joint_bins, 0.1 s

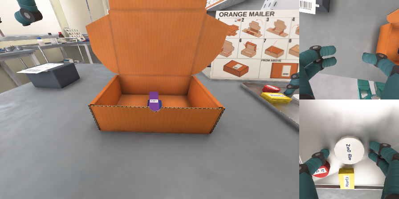R joints 97 88 -111 91 -74 60 20, 446 -479 21, 0 -1 -100, -100 8 0, 77, tips 0 -48 146, 12 46 147, -12 47 147. L joints 96 84 -66 127 -87 86 -23, 416 247 199, 26 3 -97, 1 -100 -3, 45, tips 0 32 130, 12 -30 130, -12 -30 130. Torso joints 471. Base. Head 0 34. Camera 196 0 189, 83 0 -56, 0 -100 0

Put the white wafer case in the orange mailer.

128 128 128 128 128 128 128 153 128 130 128 128 126 128 128 126 128 128 128 128 128 128 128 128 91 128 128 128 128 128 128 128 128 128 128 128 128 128 128 128
